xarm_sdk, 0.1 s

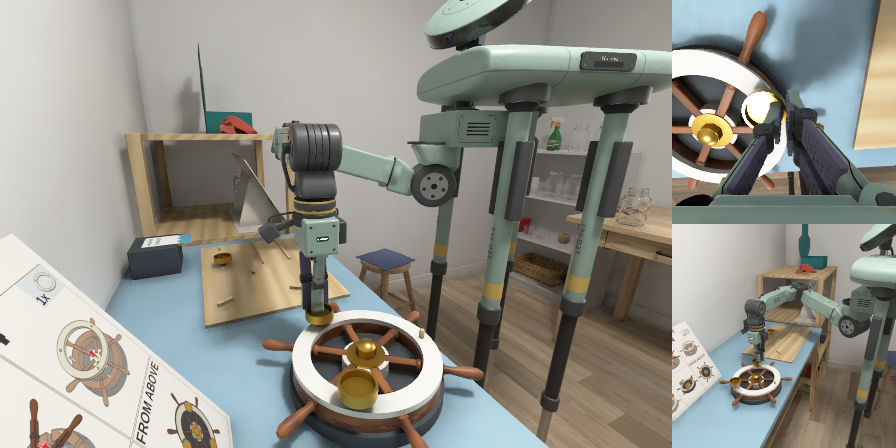R 549 314 882, 0 0 -100, 19 -98 0, 4. Base. Camera 577 770 1144, -13 -95 -28, -99 13 0
arm.set_servo_cartesian([549.5, 313.8, 881.9, -179.8, -0.2, 10.7])
arm.set_gripper_position(25)
base.move(0.0, 0.0, 0.0)

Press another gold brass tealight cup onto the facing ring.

arm.set_servo_cartesian([549.4, 314.1, 885.2, -180.0, 0.1, 10.8])
arm.set_gripper_position(0)
base.move(-0.1, -0.1, 0.0)
